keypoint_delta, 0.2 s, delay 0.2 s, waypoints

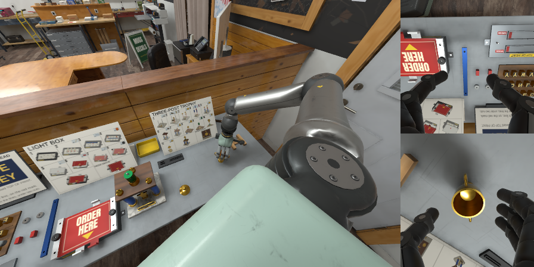R 140 668 453, 0 100 0, -28 0 -96, 84, tips 0 -51 145, 23 49 146, 0 50 147, -23 49 146. L -676 525 -40, 0 100 0, -94 0 -34, 55, tips 0 37 144, 23 -102 129, 0 -36 147, -23 -103 129. Base. Camera 787, 0 75 66, 100 0 0

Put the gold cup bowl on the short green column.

R499500500501500504499500496t500499500i500500500m500500500r500500500 L499500500496501499504501502t500500500i500501500m500500500r500501500 B500500500
